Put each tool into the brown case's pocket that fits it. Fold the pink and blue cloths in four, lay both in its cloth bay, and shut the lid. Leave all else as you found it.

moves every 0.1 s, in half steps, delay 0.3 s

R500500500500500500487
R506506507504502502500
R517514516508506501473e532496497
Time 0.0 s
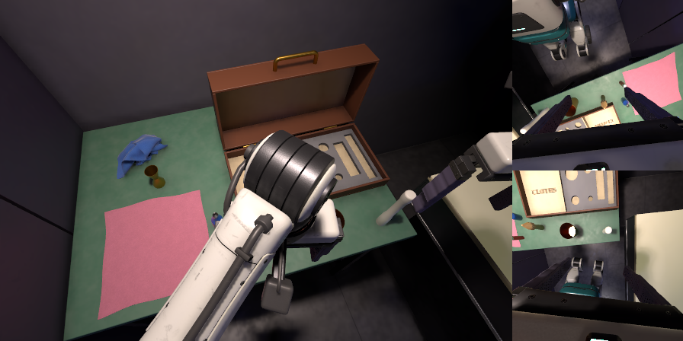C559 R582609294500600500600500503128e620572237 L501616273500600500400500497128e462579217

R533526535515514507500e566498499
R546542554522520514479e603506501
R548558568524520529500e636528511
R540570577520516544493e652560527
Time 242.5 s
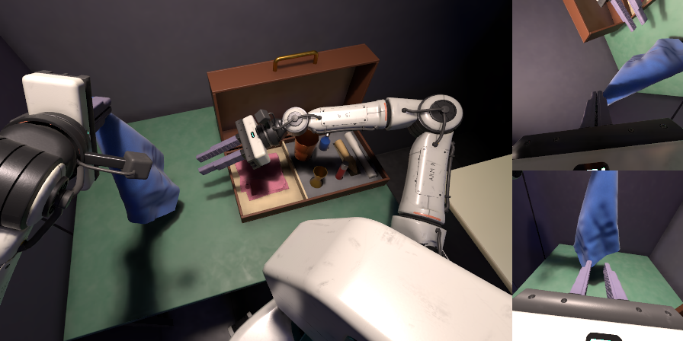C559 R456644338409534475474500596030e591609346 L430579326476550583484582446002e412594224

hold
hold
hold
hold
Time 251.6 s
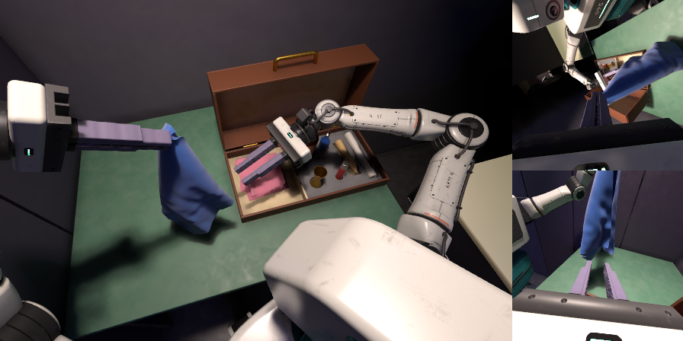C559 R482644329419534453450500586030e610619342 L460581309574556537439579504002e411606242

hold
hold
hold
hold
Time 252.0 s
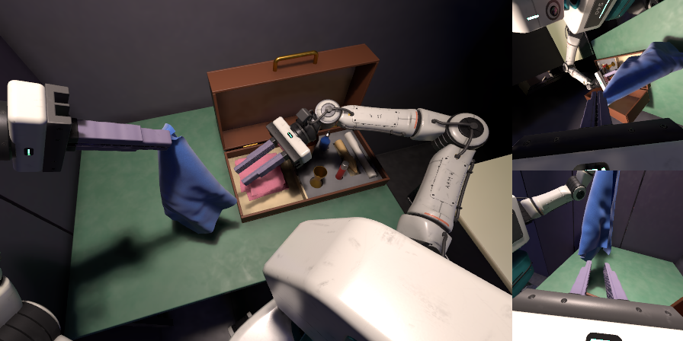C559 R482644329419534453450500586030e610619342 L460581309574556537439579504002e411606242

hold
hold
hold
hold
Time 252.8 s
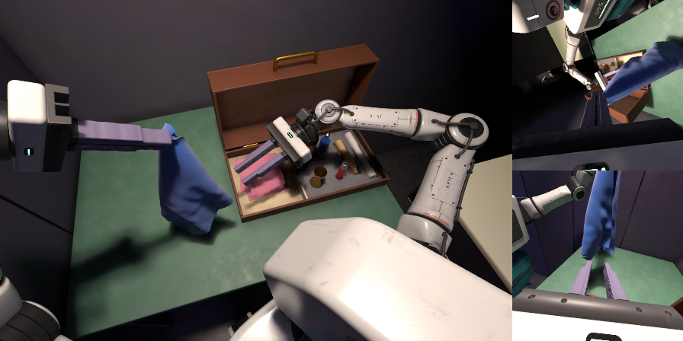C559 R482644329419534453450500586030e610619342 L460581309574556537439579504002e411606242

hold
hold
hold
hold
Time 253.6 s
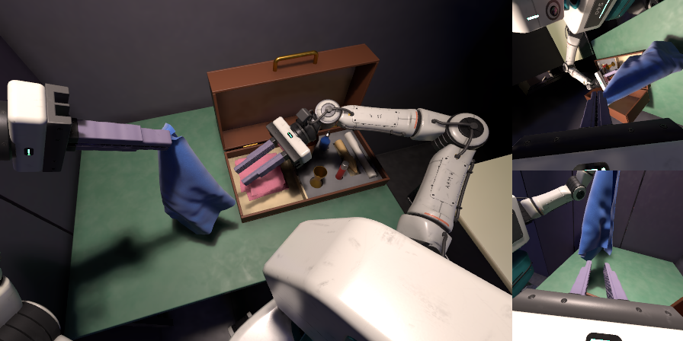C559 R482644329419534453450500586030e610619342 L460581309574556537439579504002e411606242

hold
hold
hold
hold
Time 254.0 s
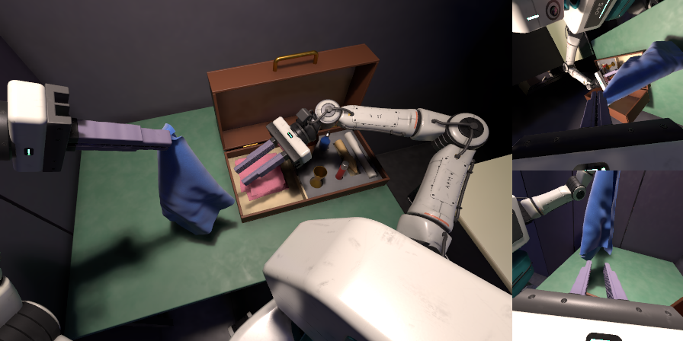C559 R482644329419534453450500586030e610619342 L460581309574556537439579504002e411606242

hold
R490502502499500502497
R480502504499498502496
R468502507499496502500 L500500500
R456502509498496504500
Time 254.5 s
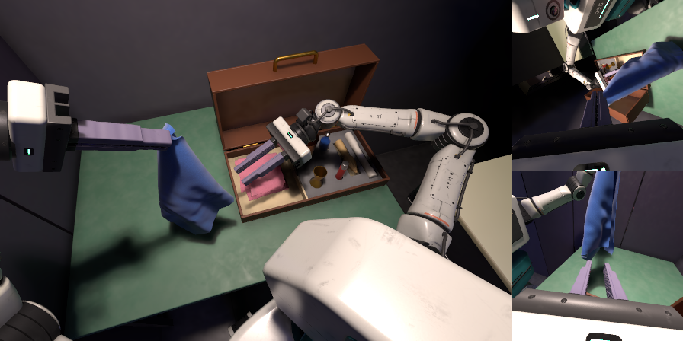C559 R482644329419534453450500586030e610619342 L460581309574556537439579504002e411606242

R452504509498496505500
R452504509496496505500
R457504503
R461502493499498502500
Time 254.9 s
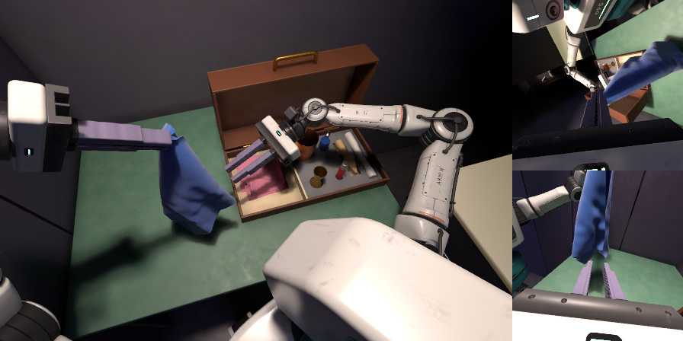C559 R475645331420532450447500585026e603618345 L460581309574556537439579504002e411606242

R465500486
R468500483
R476500485
R485500489
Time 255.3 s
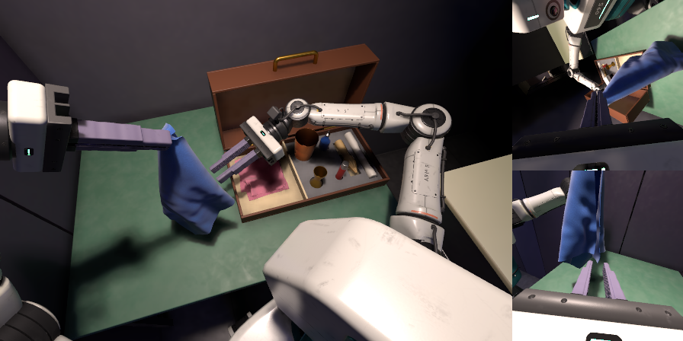C559 R465646331420529447445500583026e593619349 L460581309574556537439579504002e411606242

R492500494
hold
hold
R502500501500500500474
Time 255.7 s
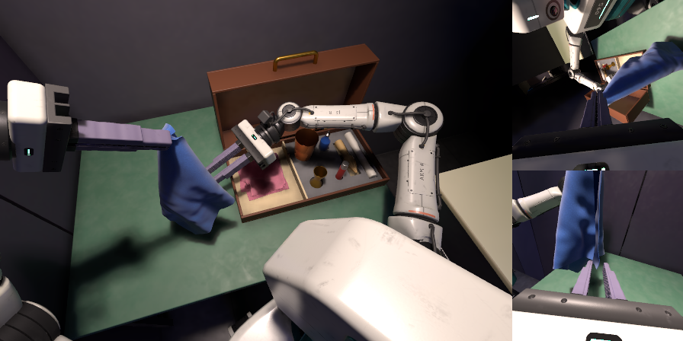C559 R461646328420529447445500583026e588618350 L460581309574556537439579504002e411606242

hold
hold
hold
hold
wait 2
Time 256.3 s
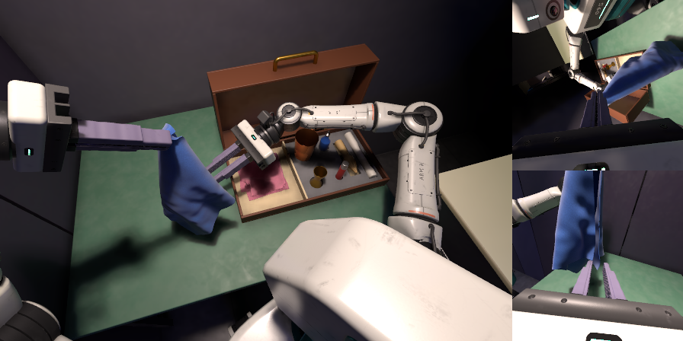C559 R461646328420529447445500583015e588618350 L460581309574556537439579504002e411606242

hold
hold
hold
hold
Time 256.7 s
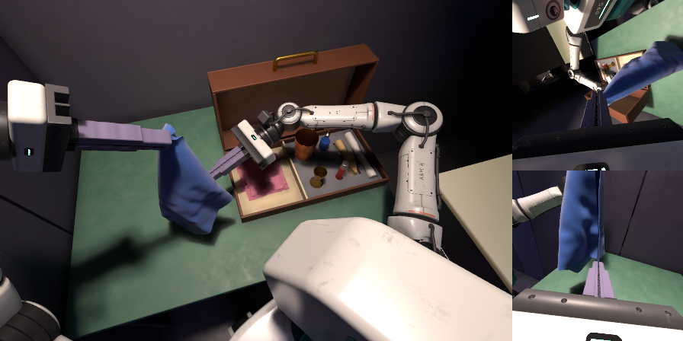C559 R461646328420529447445500583002e588618350 L460581309574556537439579504002e411606242

hold
hold
hold
hold
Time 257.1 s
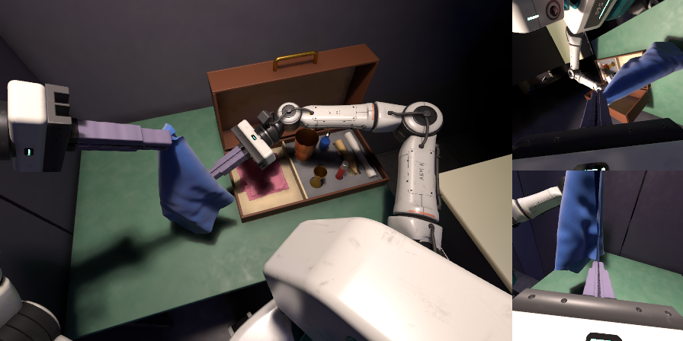C559 R461646328420529447445500583002e588618350 L460581309574556537439579504002e411606242

hold
hold
hold
R498496505502504501500 L492504507504498502500
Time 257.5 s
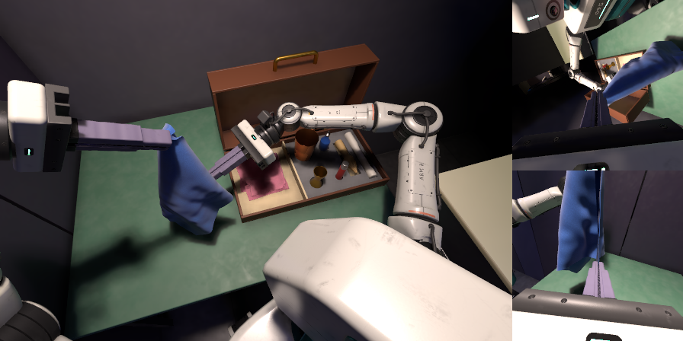C559 R461646328420529447445500583002e588618350 L460581309574556537439579504002e411606242

R495490515506506501500 L481508518511494505500e491504487
R494480528512510497500 L464514532517488510500e485510480
R490474537515514496500 L450520543524482515500e480516476
R488468545516516494500 L438524553528480520500
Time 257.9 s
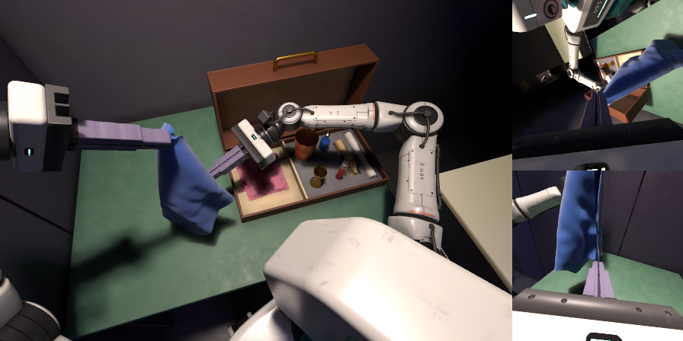C559 R460645329419530449446499584002e588618350 L459582310573556539438578505002e411606242

R486466551519518493500 L432526557530478525500
R487464553519518491500e488438473 L430528558529476528500
R487464553519518491500 L430528558525476531500
R487464553518518489500 L427526559522476534500
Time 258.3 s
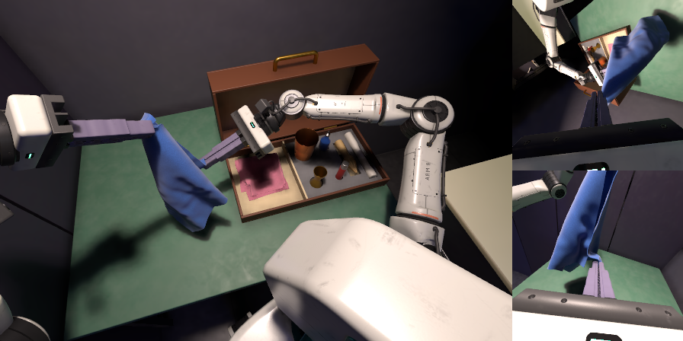C559 R458639337416537461455491589002e588611347 L447586320560555558428568510002e407609237

R489464554518518489500 L428528557519476535500
R489464552518516489500 L427528555517474536500
R489464552517516488500 L427528555513474539500
R489464552515516487500e467466476 L428526553510476542500
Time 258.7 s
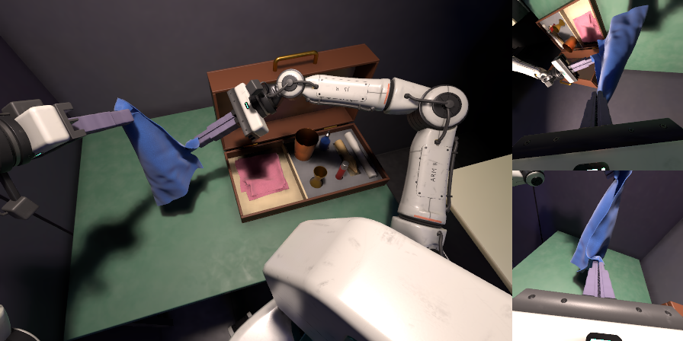C559 R455631349415548478466482592002e585598342 L432592333535554576412547507002e404613234

R489464552515516487500e467480485 L428526553506476540500
R489464552515516487500e462484487 L426526552502474540500
R489464552513516486500e455482484 L425528549499474541500
R490464550511514485500e449486486 L428528548494474541500
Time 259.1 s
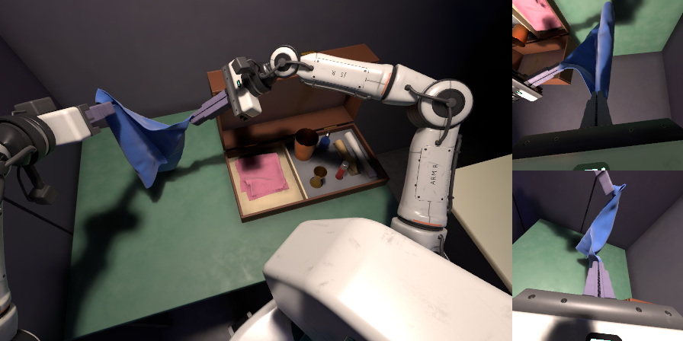C559 R453623360419558494474473593002e578589336 L416598344505553585402520493002e404614233

R492464551511514485500e443492490 L428526547491474540500
R493468549509514484500 L434524543488476536500
R493472541508512486500 L441522537489478530500
R494478528507508490500 L455516526490482522500
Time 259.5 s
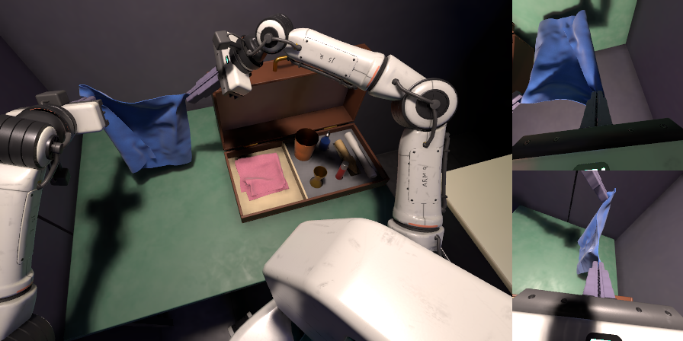C559 R451615371426567508480468593002e568586333 L400604355473552581404489475002e406613238

R498486519504504495500 L473510516492488514500
R500492511503502499500e488506503 L488504508
Re497508507 L495500502499498502500
R497500501500502500500
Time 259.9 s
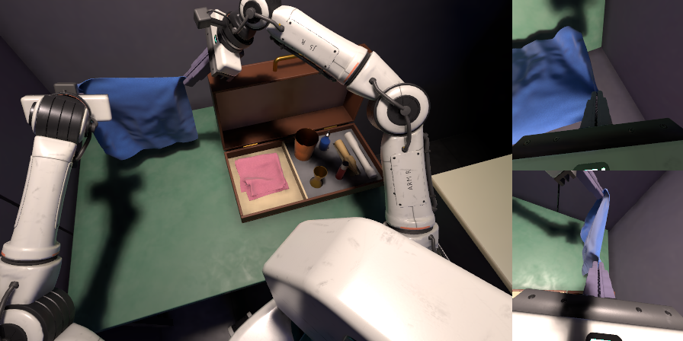C559 R450610379433572516484465592002e556586330 L389608363452550572412468464002e412610247

hold
R500500500
hold
hold
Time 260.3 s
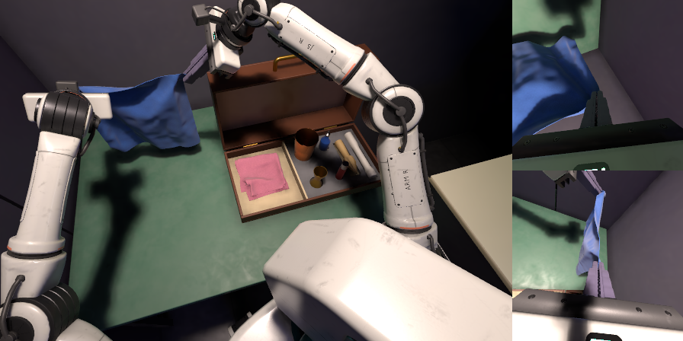C559 R450609380433573517485464592002e554587331 L387609363450550571413466463002e414610249

hold
hold
hold
hold
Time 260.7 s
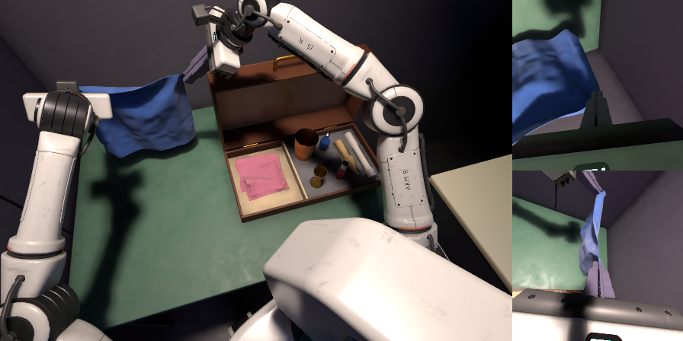C559 R450609380433573517485464592002e554587331 L388609363450550571413466463002e414610249

hold
hold
hold
hold
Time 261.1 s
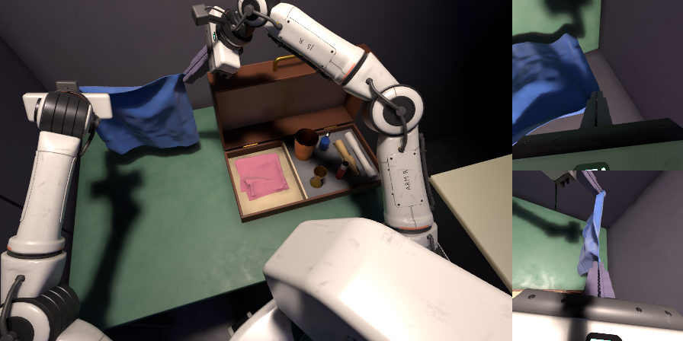C559 R450609380433573517485464592002e554587331 L388609363450550571413466463002e414610249

hold
hold
hold
hold
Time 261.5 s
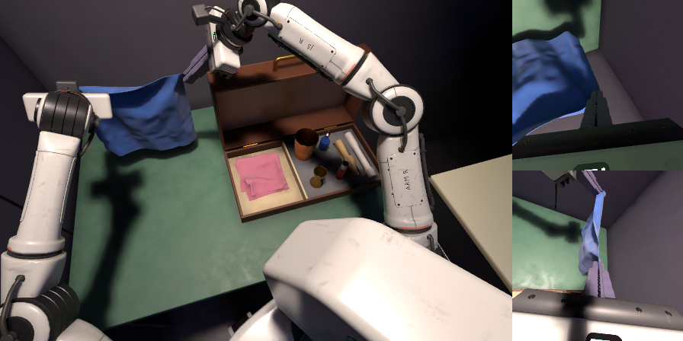C559 R450609380433573517485464592002e554587331 L388609363450550571413467463002e414610249

hold
hold
hold
hold
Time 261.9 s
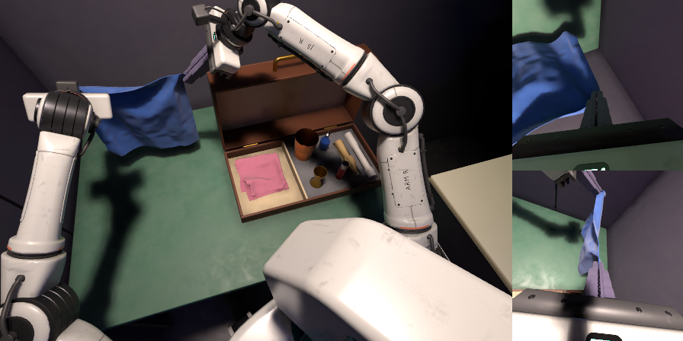C559 R450609380433573517485464592002e554587331 L388609363450550571413467463002e414610249

hold
hold
hold
hold
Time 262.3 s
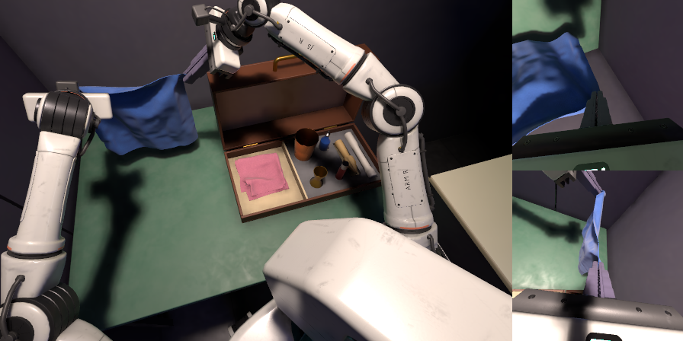C559 R450609380433573517485464592002e554587331 L388609363450550571413467463002e414610249

hold
hold
hold
hold
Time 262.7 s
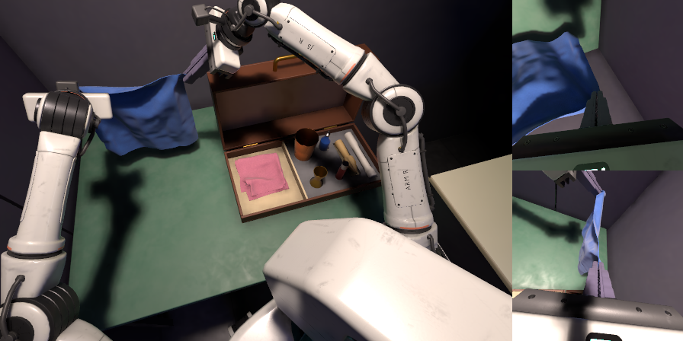C559 R450609380433573517485464592002e554587331 L388609363450550571413467463002e414610249

R501508498501498498500 L501510498499498502500
R503520499502496496500 L499520497496496505500
R505536498500492496500 L497536497493492506500
R507548494499490493500 L499548493490490507500
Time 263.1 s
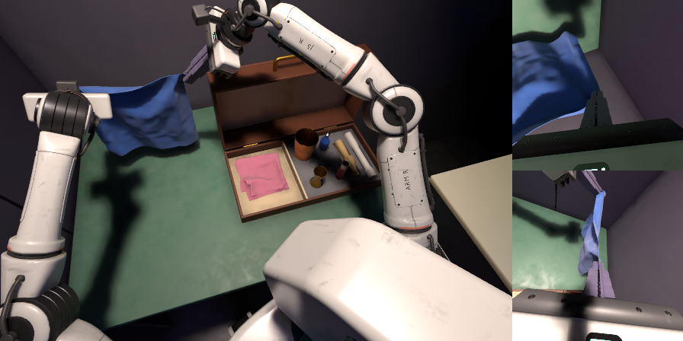C559 R450609380434573517485464592002e554587331 L388609363450550571413466463002e414610249

R508558486500486491500 L501558483489488510500
R511562472499484488500 L502560470487484514500
R514560456498480486500 L509558456486482516500
R518556442498476484500 L513556442484480517500
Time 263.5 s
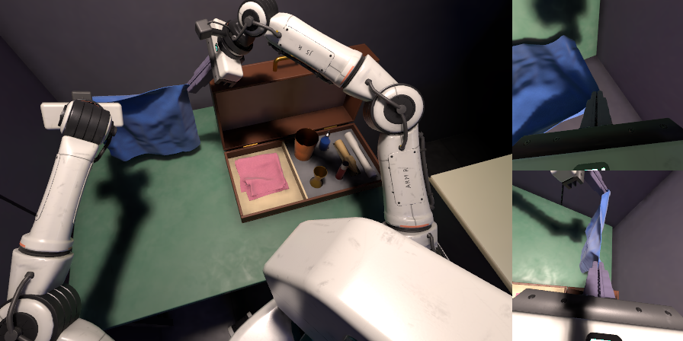C559 R451618379436576513477465591002e555589333 L387617362444552564418460460002e413611250

R520556432498476484500 L515556432482480516500
R521556428498478486500 L519556429480480515500
R521558428497484488500 L520558428476486515500
R521560430498490490500 L520560428471492511500
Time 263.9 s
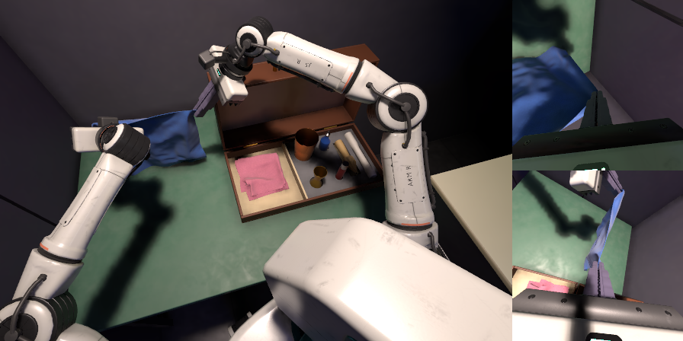C559 R454631369443582503460469586002e559590335 L390630351430550551429446454002e412613248

R521564430496500494500 L518564427466500507500
R521566430495508496500 L520568428463508503500
R521568430495512498500e524476480 L521570428462512501500e487488466
R521568430496514500500 L521572430463514499500e487486466
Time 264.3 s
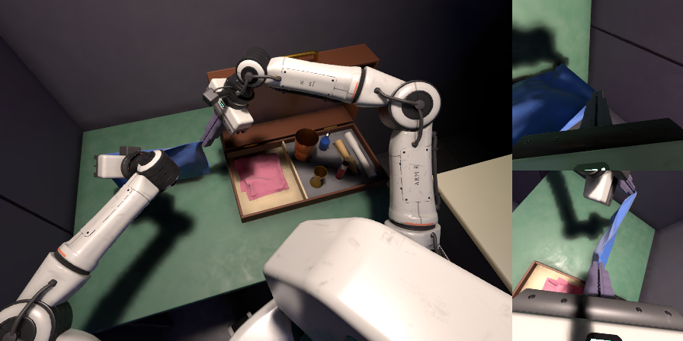C559 R459644353450586497449474582002e564589335 L394643336421550536439431460002e410614246

R521568430496514498500 L521568430463516499500e488486464
R521568430495514498500 L521572430461518498500e491488467
R519568429495514498500 L521570430464518497500e488496468
R521564430496514500500 L521566428467518496500
